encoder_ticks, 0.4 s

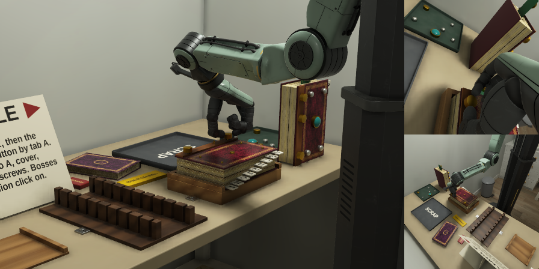R joints -35 14 77 -36 -100 101, 530 171 91, -1 1 -100, 36 -93 -1, 12, tips 22 35 129, 23 78 130, 8 53 89, -14 48 79. Torso joints 823. Base. Camera -1068 545 535, 95 -18 -26, -18 -98 1
1645,2209,2926,1642,913,3194,12,22,35,129,23,78,130,8,53,89,-14,48,79,823,0,0,2048

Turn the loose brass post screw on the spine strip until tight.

1673,2084,3084,1664,1146,2826,12,22,34,128,23,78,130,8,53,89,-14,48,80,823,0,0,2048
